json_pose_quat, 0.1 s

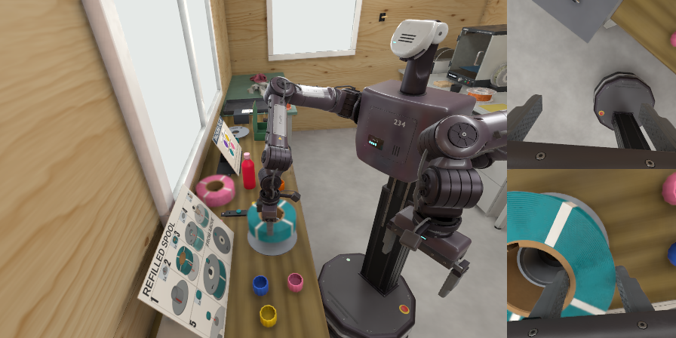R 537 -115 985, 1 -1 -100, 61 79 0, 53. L 471 321 1193, 0 0 -100, 0 -100 0, 110. Base. Camera 899 453 1675, -40 -73 -55, -85 52 -7
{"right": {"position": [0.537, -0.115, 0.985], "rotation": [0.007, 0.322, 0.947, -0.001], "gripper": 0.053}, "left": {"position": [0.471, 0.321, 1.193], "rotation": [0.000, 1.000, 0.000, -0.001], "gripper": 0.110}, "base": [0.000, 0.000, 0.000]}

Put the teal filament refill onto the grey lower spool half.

{"right": {"position": [0.538, -0.115, 0.980], "rotation": [0.005, 0.322, 0.947, -0.012], "gripper": 0.039}, "left": {"position": [0.470, 0.321, 1.193]}}
